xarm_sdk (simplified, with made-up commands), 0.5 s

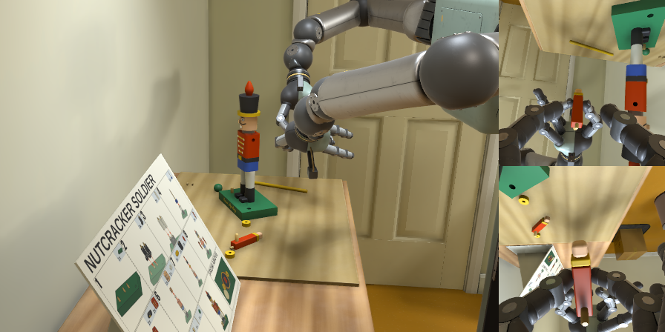R 428 -166 210, 8 72 -69, -99 10 0, 12, tips 0 -16 144, 23 80 145, 0 14 146, -23 78 145. L 441 -42 216, -8 -85 -52, 100 -7 -3, 36, tips 0 28 145, 23 -102 129, 0 -26 146, -23 -103 129. Base. Camera 668 1179 590, -8 -94 -32, -100 8 2
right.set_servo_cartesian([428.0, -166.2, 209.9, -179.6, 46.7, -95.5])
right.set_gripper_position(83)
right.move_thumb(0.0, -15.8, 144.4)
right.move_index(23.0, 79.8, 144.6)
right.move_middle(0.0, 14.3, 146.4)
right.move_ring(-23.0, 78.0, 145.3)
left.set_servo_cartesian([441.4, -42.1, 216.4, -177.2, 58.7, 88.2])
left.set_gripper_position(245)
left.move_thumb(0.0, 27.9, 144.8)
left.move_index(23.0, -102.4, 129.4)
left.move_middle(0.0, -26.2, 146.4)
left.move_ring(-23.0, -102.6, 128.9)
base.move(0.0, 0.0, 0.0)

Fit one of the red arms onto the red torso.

right.set_servo_cartesian([396.5, -217.8, 152.3, -179.5, 68.6, -95.5])
right.set_gripper_position(4)
right.move_thumb(0.0, -3.5, 139.8)
right.move_index(23.0, 78.9, 145.0)
right.move_middle(0.0, -4.0, 137.8)
right.move_ring(-23.0, 77.8, 145.5)
left.set_servo_cartesian([410.9, -130.7, 180.7, -181.4, 76.8, 82.6])
left.set_gripper_position(246)
left.move_thumb(0.0, 27.9, 144.6)
left.move_index(23.0, -102.8, 128.9)
left.move_middle(0.0, -25.5, 146.4)
left.move_ring(-23.0, -103.1, 129.5)
base.move(0.1, 0.1, 0.0)
